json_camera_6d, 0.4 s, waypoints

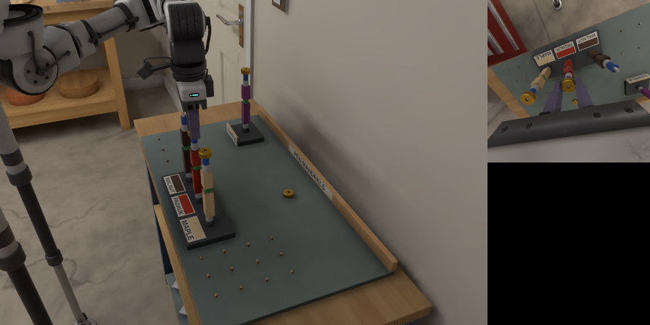R -106 -70 882, 0 81 58, -25 -56 79, 25. Base. Camera 685, 0 -81 -58
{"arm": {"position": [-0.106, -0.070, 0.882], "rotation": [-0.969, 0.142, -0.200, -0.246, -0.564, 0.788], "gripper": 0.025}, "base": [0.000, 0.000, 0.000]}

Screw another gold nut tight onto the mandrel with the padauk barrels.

{"arm": {"position": [-0.106, -0.070, 0.882], "rotation": [-0.787, -0.360, 0.500, 0.616, -0.458, 0.641], "gripper": 0.000}, "base": [0.000, 0.000, 0.000]}
